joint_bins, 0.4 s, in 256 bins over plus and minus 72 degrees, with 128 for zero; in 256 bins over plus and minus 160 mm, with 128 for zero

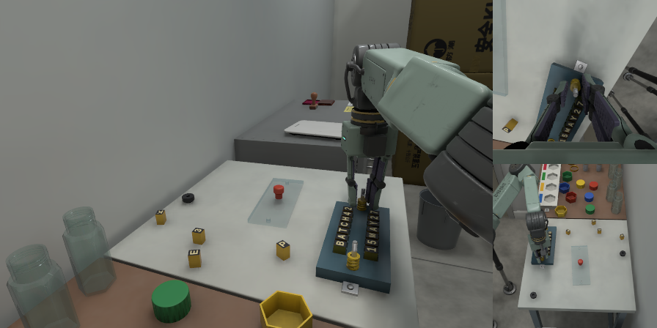R joints -83 106 64 138 60 94 -8, 504 40 46, 0 0 -100, -79 -61 0, 24. Torso joints 476. Base. Camera 319 585 332, 62 -70 -36, -76 -65 -5

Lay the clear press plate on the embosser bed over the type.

128 130 122 124 122 132 129 52 128 128 128 128
